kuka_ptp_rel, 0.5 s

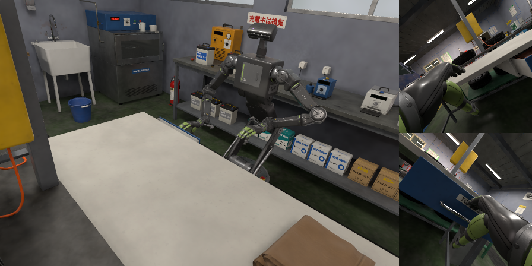R joints 9 33 -55 82 -86 -46 127, 500 -193 690, 77 3 -63, 63 2 77, 96, tips 15 -12 123, 21 106 124, 4 106 125, -13 107 121, -28 104 102. L joints 3 62 -56 124 -60 -55 113, 416 230 821, 71 -10 -69, -70 -2 -71, 96, tips 15 12 123, 21 -104 125, 4 -106 125, -12 -107 122, -28 -104 102. Torso joints 396. Base. Camera 1542 953 1549, -63 -61 -47, -72 69 8

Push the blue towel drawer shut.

R: PTP_REL {A1 4.48, A2 -2.85, A3 0.17, A4 -5.99, A5 -0.37, A6 2.85, A7 1.75}
R: SET_middle({middle_x -0.1, middle_y 0.3, middle_z -1.0})
L: PTP_REL {A1 -0.05, A2 0.03, A3 0.00, A4 0.05, A5 -0.06, A6 -0.05, A7 0.02}
